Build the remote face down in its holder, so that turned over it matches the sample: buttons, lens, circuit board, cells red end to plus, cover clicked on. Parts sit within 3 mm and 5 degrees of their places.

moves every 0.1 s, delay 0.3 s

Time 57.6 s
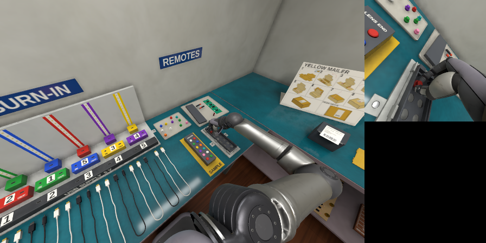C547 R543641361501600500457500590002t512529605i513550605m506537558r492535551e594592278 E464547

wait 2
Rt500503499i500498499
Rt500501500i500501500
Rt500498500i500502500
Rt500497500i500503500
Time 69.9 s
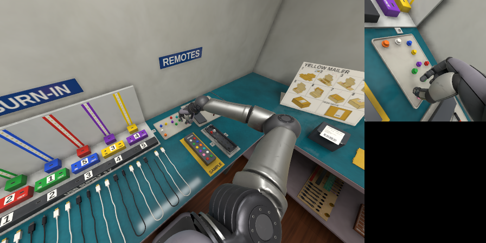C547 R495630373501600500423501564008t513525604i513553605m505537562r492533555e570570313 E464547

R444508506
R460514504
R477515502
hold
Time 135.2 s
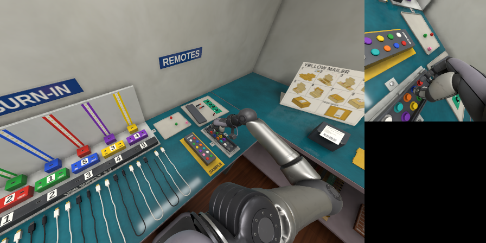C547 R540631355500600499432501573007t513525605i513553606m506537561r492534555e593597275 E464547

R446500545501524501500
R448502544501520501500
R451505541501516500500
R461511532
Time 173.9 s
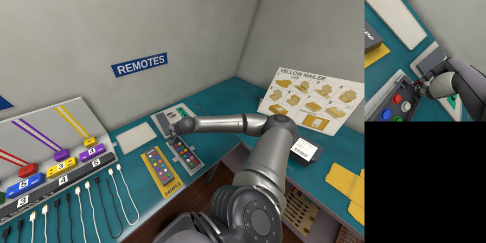C547 R488635347500600500441500581000t513530604i514547605m506537558r492535551e574574311 E464547

R499513498
R499509499
hold
hold
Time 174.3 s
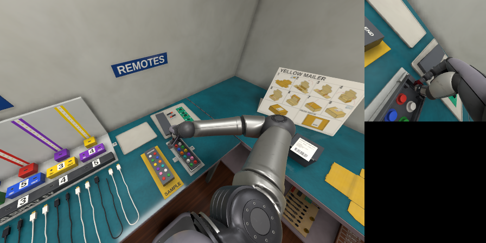C547 R488639347499600504445496584000t513530604i514547605m506537558r492535551e573575311 E464547

hold
Rt500503500i500498500
Rt500499500i500499500
Rt500499500i500502500
Rt500498500i500503500
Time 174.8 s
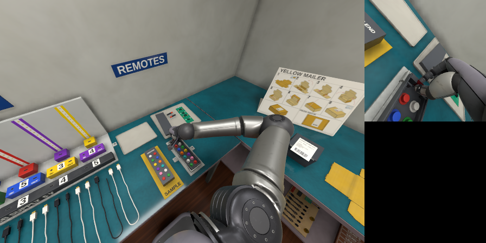C547 R488640347499600504445496584000t513530605i514547605m506537558r492535551e573575312 E464547

Rt500498500i499504500
Ri499503500
Ri499503500
Ri500503500
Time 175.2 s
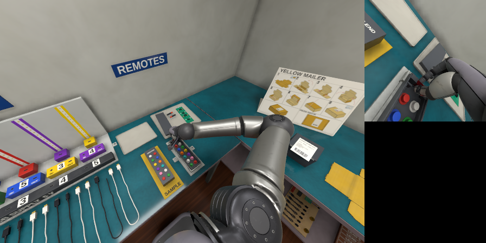C547 R488640347499600504445496584002t512528605i514548605m506537558r492535551e573575312 E464547

R499495499
R499486499m500500501
R499478499m500500502r500499502
R499475499r500499503
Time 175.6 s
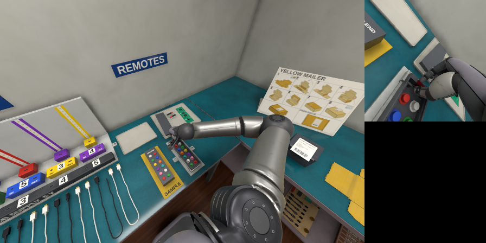C547 R488640347499600504445496584005t512527605i513551605m506537558r492535551e573575312 E464547

R499479499m499500502r500499504
hold
Rm500500502
R500498500
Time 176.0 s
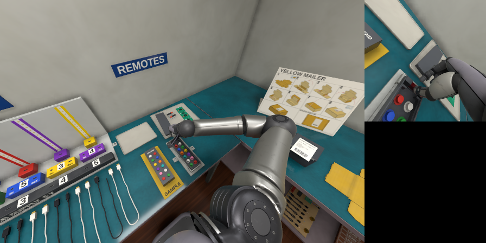C547 R488633347499600504445496584005t512527605i513552605m506537560r492534553e574574311 E464547

hold
Rm500500501
hold
Rt500496501i499505502
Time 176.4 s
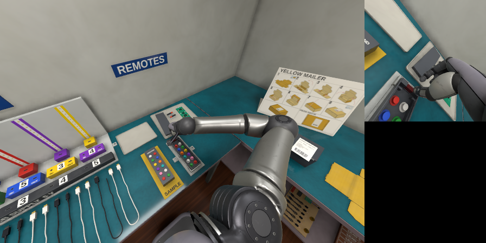C547 R488631347499600504445496584005t512527605i513552605m506537562r492534555e575574310 E464547

Rt500485502i499517503
Rt500472500i499529500
Rt500469498i500529497
Rt501476496i501520496
hold
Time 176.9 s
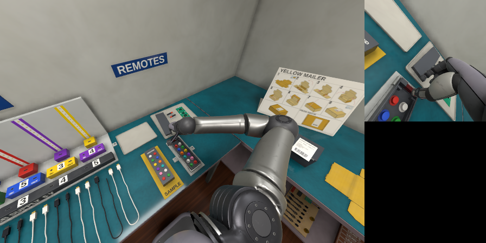C547 R488631347499600504445496584028t512513607i512569608m505537562r492534555e575574310 E464547

Rt500495499
hold
hold
hold
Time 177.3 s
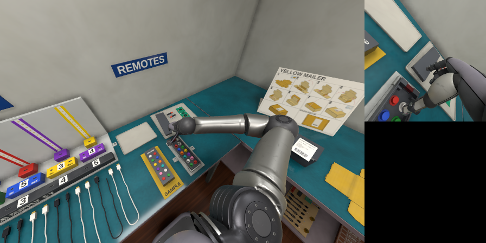C547 R488631347499600504445496584060t513490603i513587604m505537562r492534555e575574310 E464547

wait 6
R503494510t500504501i499498501
R507489522501502500500t500510499i499492498
R510489532500511501500t500513494i499488493
R511493535500522501500t500513488i500487487e492499508
R511496535499531500500t500511488i501490489
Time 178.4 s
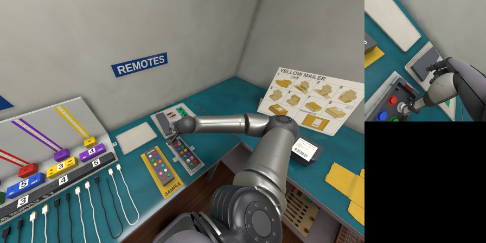C547 R489630350499600504446496584053t513494604i512584605m505537562r492534555e575574310 E464547

R510499534499537500500t500511492i501490493
R510499533500540500500t501511496i501490498
R510499532500541500500t501509499i501489500
R510498531500541500500t501509500i500495500
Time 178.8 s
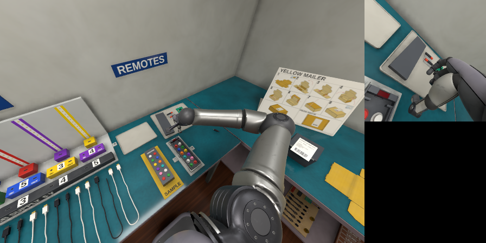C547 R493628362499600503474497597029t513510592i513567592m505537562r492534555e571572313 E464547

R510498531500540501500t501506500i501495500
R510499531500540501500t500497499i501498499m500500499r500500499
R510499531499540500500t500496500m499500500r500500501
R509499531499540500500t500501500i500499500e462501514
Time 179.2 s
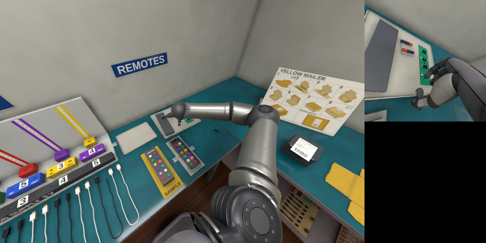C547 R497628373500600502522498597013t514522591i514558592m505537562r492534555e561569319 E464547

R509499531499540500500t500503500r500500501
R510501531499540500500i499500501
R511503532500537500500t500501499i500497499m501500499r500500499
R512514534500526500500t500502500i500499500m501500500
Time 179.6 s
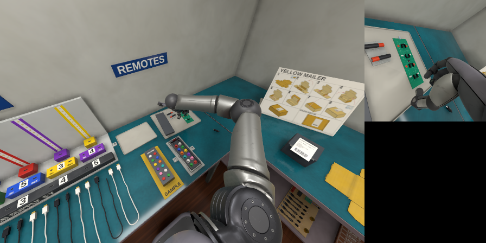C547 R501628384500600501565499576013t514521591i515556592m505537562r492534556e548569324 E464547

R512526534t500502500i500497499m500500499
R509532525t500501500i500501500m500500501
R506531514
R503520505
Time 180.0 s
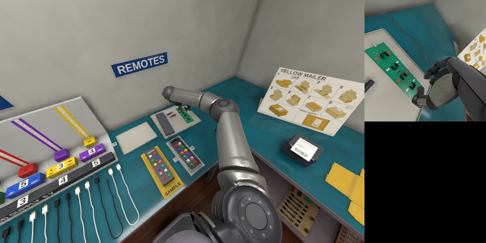C547 R504632396500600499586500550010t514523590i515555591m505537562r492534555e533573327 E464547

R501510501
R500502499501500500500
hold
hold
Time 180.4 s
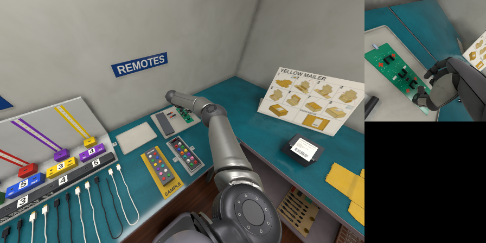C547 R506641400500600500587500550010t514523590i515556591m505537563r492534555e528577327 E464547

hold
hold
hold
R500498499
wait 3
R499505500
R498512502
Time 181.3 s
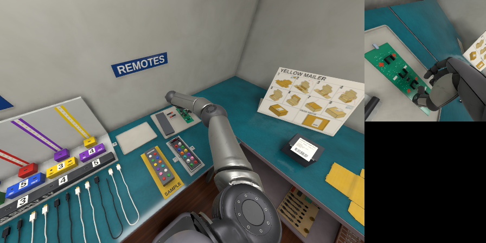C547 R506641400500600500587500550010t514523590i515556591m505537563r492534555e528577327 E464547

R498517502
R499517501
R499511500
R500505499
hold
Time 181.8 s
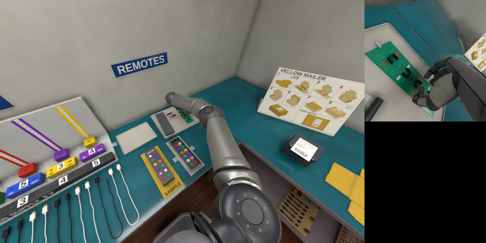C547 R505645400500600500587500550010t514523590i515556591m505537563r492534555e525580327 E464547

hold
Rt500504500i500496500
hold
Rt500504500i500496500
Rt500501500i500496500
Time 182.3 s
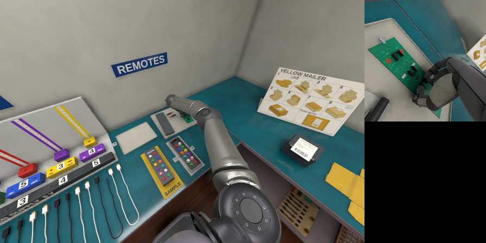C547 R505647401500600500587500550010t514523590i515556591m505537563r492534555e524581327 E464547

Rt500498500i500500501
Rt500500499i500498499m500500499
Rt501503498i501496498m500500497r500500498
hold
Rt501504499i501496499m500500497r500500497
R500497499m500500497
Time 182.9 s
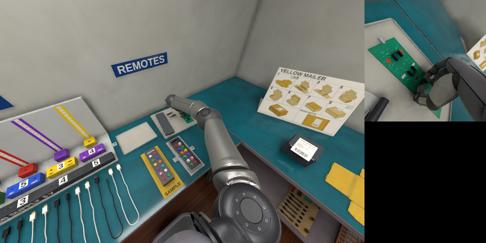C547 R505647401500600500587500550006t514526590i515551591m505537561r492534555e524581327 E464547

R500495499t500504499r500500498
R500492499t500505498i500495498m500500497r500500498
R500487499r500500498e506498500
R500477498e509493501
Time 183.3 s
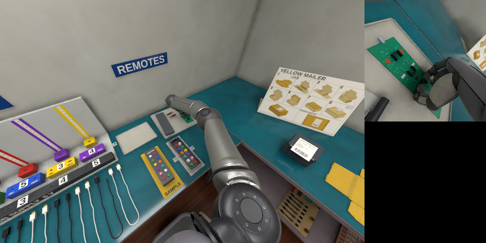C547 R505647401500600500587500550005t515526590i516550591m505537558r492534552e524581327 E464547

R500465495i501495498m500500498r500500498
R500455482
R500453466
R501465445500499500500m500501498r500501499
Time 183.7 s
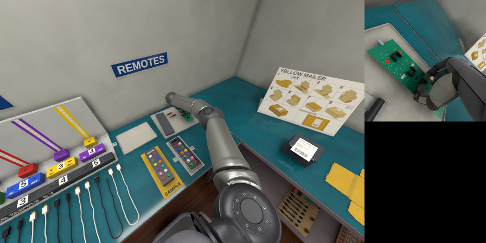C547 R505641400500600500587500550005t514526590i515550592m505537555r492534549e527578327 E464547

R501480430500497500500
R501492420500496500500e553495487
R501497416499495500500
R501498415499495500500r499501499
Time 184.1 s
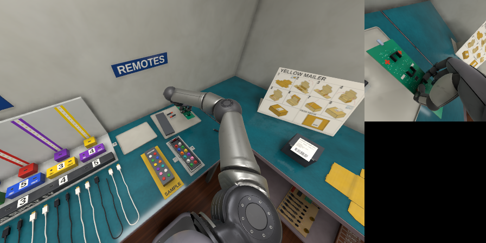C547 R505628385500600501586499551005t514526590i515550592m505538553r492534548e543569326 E464547

R500499415499496500500
R500499415499496500500
R500501417499496500500e511495494
R501506423499496499500e502487497
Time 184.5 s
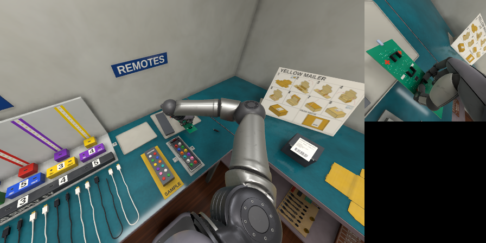C547 R506627357500600501583500556005t514526590i515550592m505538553r491535547e556569321 E464547

R501512432e492483501
R501520451e486486504
R501524470
R500519485
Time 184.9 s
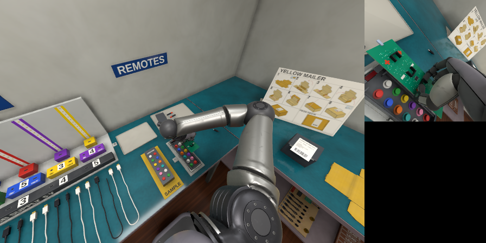C547 R506629331500600501580499560005t514526590i515550592m505538553r491536547e558566320 E464547

hold
hold
hold
hold
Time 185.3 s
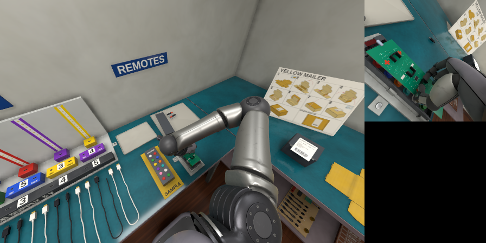C547 R506635324500600501580499560005t514526590i515550592m505538553r491536547e555565321 E464547

hold
hold
hold
R499500500
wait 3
R500506500503501500500
R500513501506502501500
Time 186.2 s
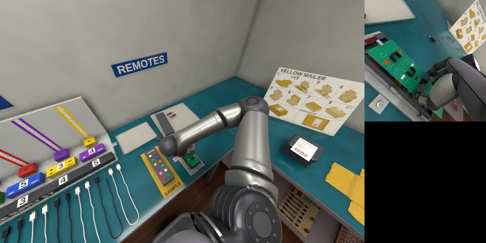C547 R506636324500600500580500560005t514526590i515550592m505538553r491536547e554565322 E464547

R500516501
R500514500
R500509500502500500500
hold
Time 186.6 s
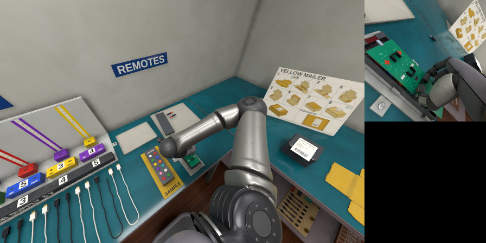C547 R506639324500600505581497558005t514526590i515550592m505538553r491536547e553566322 E464547

hold
hold
R500500499t501503499i501496498r500501500
Rt500501500i500499500r500501500
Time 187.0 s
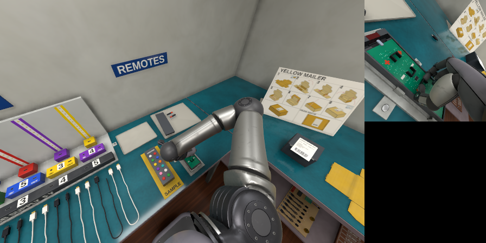C547 R506642324500600506581496558005t514526590i515550592m505538553r491536547e552566323 E464547

Rt500499500i500501500r500499500
Rt500498500i500502500r500499500
Rt500496500i500504500
hold
Ri499502500
Rt499498500
R499498499
R498486501
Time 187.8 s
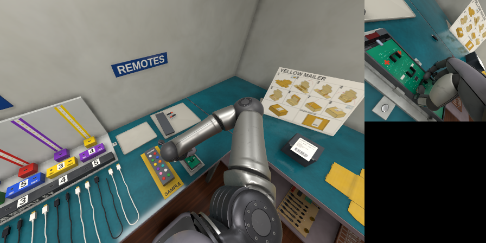C547 R506642324500600506581497558011t514523590i515554592m505538553r491535547e552566323 E464547

R497472505
R493463520500498500500t500501501i500501500m500499504r500499503
R489462535500494499500m500498506r501498505
R486473547501483499500t501501500i500501500m500499507r501499506
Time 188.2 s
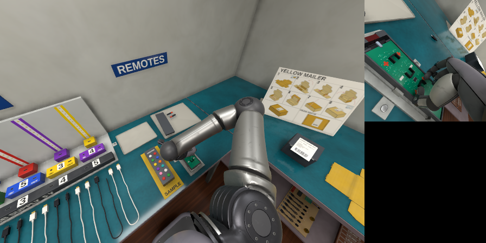C547 R506638325500600506581497558012t514521590i515554592m505538553r491535547e553565322 E464547

R484485552503472498500m500500505r500500505e511498495
R484494553504464498500m500501504
R484498553504460498500r500500502
R484499553504458498500
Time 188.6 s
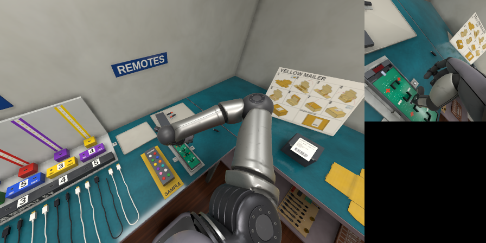C547 R502628339499600507570496571011t514523590i514555592m505536560r492534553e556561320 E464547

R484499553505458498500
R484499553505458498500
R484499553505458498500
R484500553504458498500
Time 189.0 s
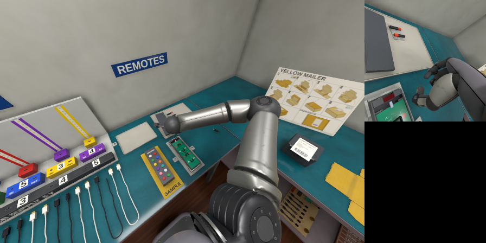C547 R496628357498600510530491595011t515523590i514556592m505537562r492534555e561563318 E464547

R483500553504458498500
R483501553504458498500
R484503553504460499500e480499510
R484511552504472500500
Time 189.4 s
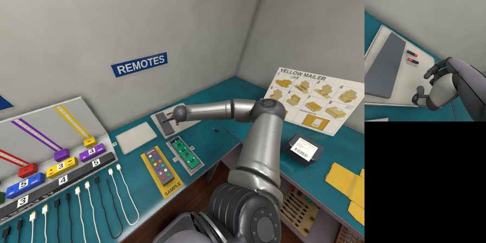C547 R491628376495599512482488598011t515523590i514556592m505537562r492534555e563563317 E464547

R485520549504485501500
R488527535
R493529519501498501500
R497521507
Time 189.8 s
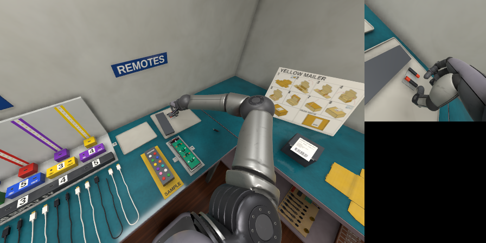C547 R485631393492599513448485584011t515523590i514556592m505537562r492534555e553563322 E464547

R499511501
hold
hold
hold
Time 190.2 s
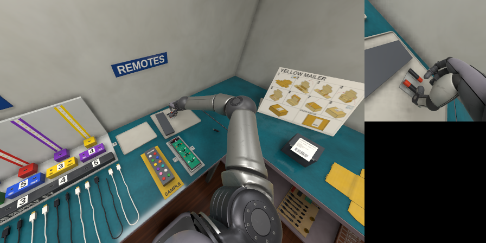C547 R484639399491599513447484583011t515523590i514556592m505537562r492534555e546567324 E464547

R499507499500495499500t500501501
R499515500500490499500t500502500i500497499
R499519501500490499500i500499500
R499517500t500502499i500498499
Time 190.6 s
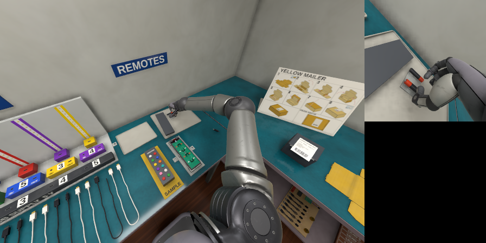C547 R484640399491599513446484583011t515523590i514556592m505537562r492534555e546567325 E464547

R499511499t500501500i500500501
hold
hold
Rt500499500i500500499
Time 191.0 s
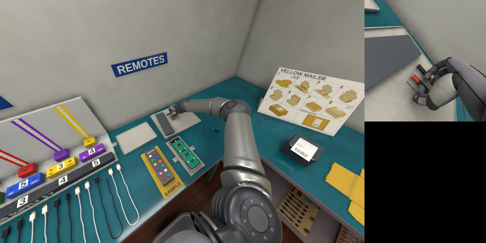C547 R483646399491599512439485578008t515525590i515554591m505537562r492534555e544571325 E464547

Ri500500499
R500499499
hold
Re502503500
Re506510500
Re510515499
hold
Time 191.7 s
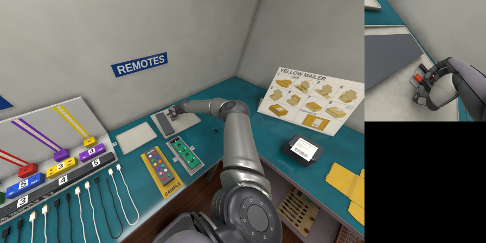C547 R483646399491599512439485578009t515524590i515554591m505537562r492534555e544571325 E464547

R500499499
hold
hold
hold
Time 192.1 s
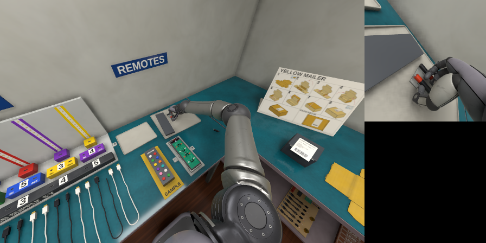C547 R483647399491599512439485578009t515524590i515554591m505537562r492534555e546575325 E464547

hold
hold
Rt500505500i500495500
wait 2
Ri501495500
Rt500499500i501495500
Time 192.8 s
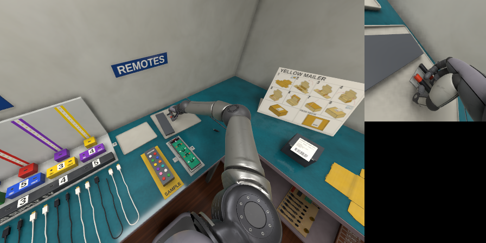C547 R483647399491599512439485578006t515526590i515552592m505537562r492534555e546575325 E464547

Rt500498499i500499499
Rt500501498i500498498m500500499r500500499
Rt500504498i500498498m500500497r500500497
R500499499t500503499
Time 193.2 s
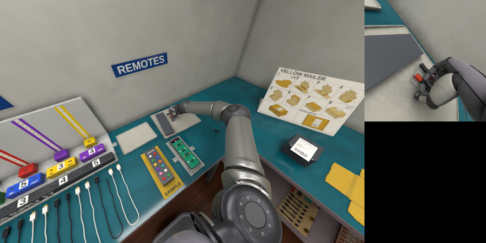C547 R483647399491599512439485578002t515527591i516548592m505537562r492534555e546575325 E464547

R500497499t501504499i501496499m500500497
R500494499m500500497r500500498
R500491499i501495498r500500498
R500486499t500504499m500500497r500500498
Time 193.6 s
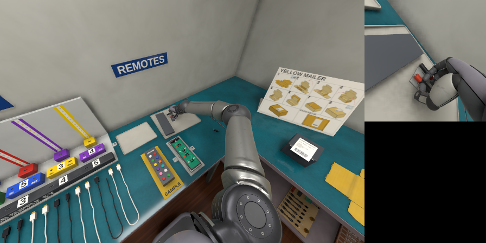C547 R483647399491599512439485578001t514528589i516547591m506537559r492534552e546575325 E464547

R500475498t500505499r500500498
R501465493m500500498r500500498
R504458480500501500500m500500498r500501498
R507459466499504500500e536485485
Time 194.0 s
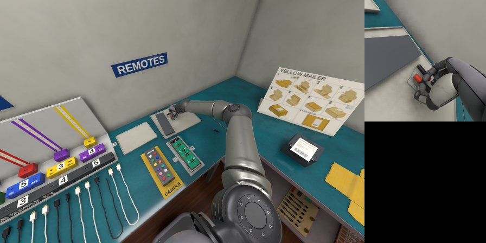C547 R483643399491599512439485578001t515528590i516547591m506537556r492534550e548573324 E464547

R509471457498516500500e538494483
R509484456497528500500
R509493457497537501500m500501499r500501499
R508496458497541501500
